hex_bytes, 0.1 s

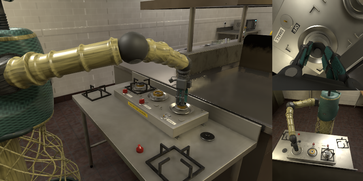R 268 511 1047, 0 100 0, 55 0 83, 41. Base. Camera 1475, -1 38 92, 100 3 0

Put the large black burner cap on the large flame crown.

76B7B27AA800800800A35800800800
